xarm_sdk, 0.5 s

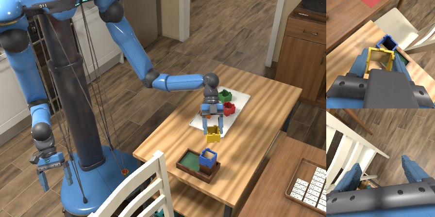R 485 -286 149, 61 -11 -79, -46 -86 -24, 94. L 640 376 199, 58 -35 -73, -52 -85 0, 57. Base. Camera 1397 -328 1201, -65 39 -65, 54 84 -4
right.set_servo_cartesian([484.9, -286.1, 148.8, -163.3, -34.6, -38.0])
right.set_gripper_position(850)
left.set_servo_cartesian([640.0, 376.2, 199.5, -179.8, -42.9, -31.6])
left.set_gripper_position(515)
base.move(0.0, 0.0, 0.0)

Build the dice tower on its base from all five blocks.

left.set_servo_cartesian([670.2, 341.4, 200.3, -179.8, -42.9, -52.8])
left.set_gripper_position(425)
base.move(0.0, -0.1, 0.0)
